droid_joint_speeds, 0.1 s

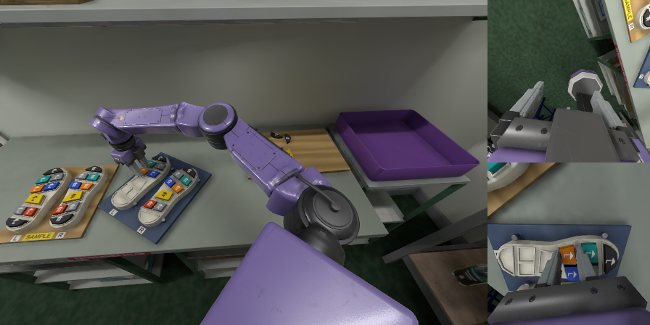R joints 98 20 70 51 77 98 -21, 657 -185 900, 1 0 -100, 34 -94 0, 30. L joints 152 52 44 92 -15 -121 69, 485 332 1131, 0 0 -100, 0 -100 0, 94. Torso joints 702. Base. Head -54 48. Camera 96 -64 1416, 39 -54 -75, -81 -59 0

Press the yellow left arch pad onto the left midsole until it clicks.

[0.24, 0.24, -0.02, 0.36, -0.02, 0.14, 0.12, 0.68, 0.01, 0.00, 0.00, 0.01, 0.00, 0.00, 0.01, 0.00, 0.001, 0.000, 0.000, 0.00, 0.00, 0.00]
